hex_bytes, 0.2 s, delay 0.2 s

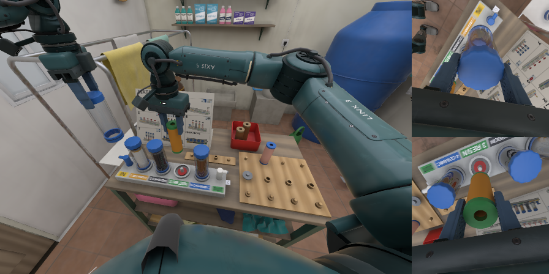R -106 282 351, 0 100 0, -96 0 28, 40. L -325 183 367, 0 100 0, -24 0 97, 57. Base. Head -13 42. Camera 560, 0 67 74, 100 0 0

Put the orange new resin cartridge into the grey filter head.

8027F49D9800800800FFF800800800800800800921800800800800800
